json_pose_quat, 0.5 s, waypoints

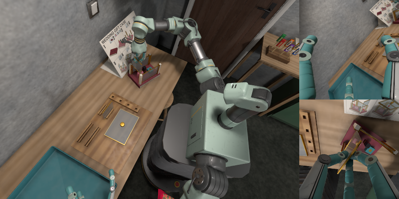R 483 -365 217, 1 2 -100, -58 -81 -2, 0, tips 0 -10 146, 5 4 146, -5 4 146. L 458 337 322, 68 -73 -7, -73 -68 -10, 142, tips 0 82 147, 71 -41 147, -71 -41 147. Camera 332 302 928, 1 -50 -86, -96 -24 13
{"right": {"position": [0.483, -0.365, 0.217], "rotation": [0.010, -0.952, 0.306, -0.003], "gripper": 0.000, "thumb": [0.000, -0.010, 0.146], "index": [0.005, 0.004, 0.146], "middle": [-0.005, 0.004, 0.146]}, "left": {"position": [0.458, 0.337, 0.322], "rotation": [0.239, 0.656, -0.325, 0.638], "gripper": 0.142, "thumb": [0.000, 0.082, 0.147], "index": [0.071, -0.041, 0.147], "middle": [-0.071, -0.041, 0.147]}}

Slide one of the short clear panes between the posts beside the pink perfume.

{"right": {"position": [0.485, -0.366, 0.173], "rotation": [0.017, -0.952, 0.305, 0.005], "gripper": 0.008, "thumb": [0.000, 0.007, 0.137], "index": [-0.013, -0.008, 0.131], "middle": [0.013, -0.008, 0.131]}}
